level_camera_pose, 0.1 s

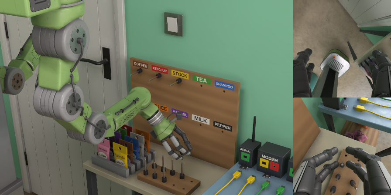R 113 878 1475, 62 76 -16, -24 0 -97, 15, tips 18 -15 147, 18 15 147, -18 16 147, -18 -16 146. L -398 745 1802, 0 100 0, 99 0 11, 126, tips 18 74 147, 18 -74 147, -18 -74 147, -18 74 147. Base. Camera 1011, -1 41 91, 100 3 0
R528720619562576484476500403015t500500500i500500500m500500500r500500500 L401686700500600500599500511126t500500500i500500500m500500500r500500500 B500500500

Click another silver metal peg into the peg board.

R528720619562577484476500403015t500501500m500499500
